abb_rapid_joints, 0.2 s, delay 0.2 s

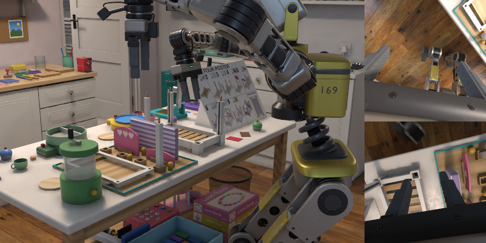R joints 95 54 -85 116 -68 96 -82, 341 -179 227, -22 13 -97, 55 84 -1, 45. L joints 141 48 -117 88 -58 104 -144, 427 283 400, 0 0 -100, 0 -100 0, 110. Torso joints 339. Base. Camera 199 1369 580, 11 -96 -27, -99 -11 0
T_ROB_R: MoveAbsJ [94.9,54.2,-84.7,116.5,-68.0,95.8,-82.2], vmax, fine, tool0;
T_ROB_R: g_MoveTo 45.3;
T_ROB_L: MoveAbsJ [140.6,48.0,-117.3,88.2,-58.4,103.6,-144.1], vmax, fine, tool0;
T_ROB_L: g_MoveTo 110.0;
Set_torso [339.2];
Set_base [0.0,0.0,0.0];

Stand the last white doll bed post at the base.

T_ROB_R: MoveAbsJ [97.1,34.8,-87.9,106.0,-75.9,92.5,-74.8], vmax, fine, tool0;
Set_base [-0.1,0.0,0.0];
